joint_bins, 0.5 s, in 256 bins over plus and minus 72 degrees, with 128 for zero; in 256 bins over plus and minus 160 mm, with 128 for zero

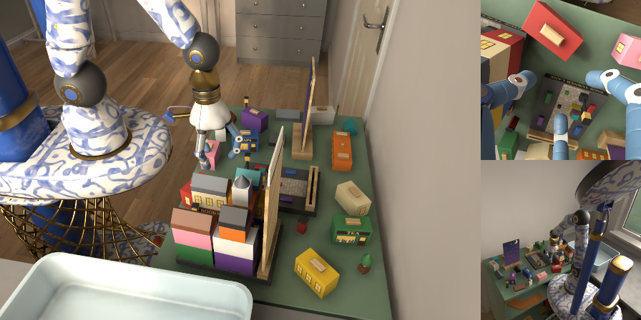R joints 0 6 -9 135 -4 35 -75, 374 -63 131, 5 -6 -100, 36 93 -4, 62, tips 0 -39 147, 34 19 147, -34 19 147. Torso joints 480. Base. Camera 490 -687 649, -7 76 -65, 100 7 -1

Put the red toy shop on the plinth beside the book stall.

133 129 121 145 119 111 138 112 128 128 128 128 128 128 128 128 128 128 128 128 128
